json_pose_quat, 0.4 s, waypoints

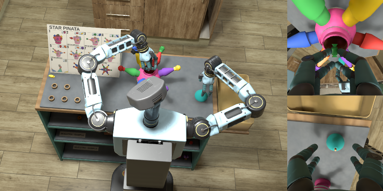R 425 -308 984, 0 0 -100, -100 -8 0, 84, tips 19 -50 131, 19 50 131, -19 49 131, -19 -50 131. L 481 -2 1060, -18 -39 -90, 92 -40 0, 11, tips 19 13 130, 19 -15 131, -19 -7 129, -19 6 129. Base. Camera -635 45 2566, 53 -1 -85, 5 -100 4
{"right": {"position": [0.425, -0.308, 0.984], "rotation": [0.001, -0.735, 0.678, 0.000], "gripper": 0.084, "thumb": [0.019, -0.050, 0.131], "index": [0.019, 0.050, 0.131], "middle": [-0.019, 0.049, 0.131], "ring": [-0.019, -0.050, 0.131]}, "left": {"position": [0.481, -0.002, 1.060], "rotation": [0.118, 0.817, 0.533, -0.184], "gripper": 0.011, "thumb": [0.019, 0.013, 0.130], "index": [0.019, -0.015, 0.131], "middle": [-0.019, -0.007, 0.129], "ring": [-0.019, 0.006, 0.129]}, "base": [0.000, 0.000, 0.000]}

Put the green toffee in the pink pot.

{"right": {"position": [0.425, -0.307, 0.984], "index": [0.019, 0.051, 0.131], "middle": [-0.019, 0.050, 0.131]}, "left": {"position": [0.481, -0.002, 1.054], "rotation": [0.120, 0.817, 0.534, -0.184], "gripper": 0.000, "thumb": [0.019, 0.007, 0.128], "index": [0.019, -0.005, 0.127], "middle": [-0.019, -0.003, 0.127], "ring": [-0.019, 0.003, 0.127]}}
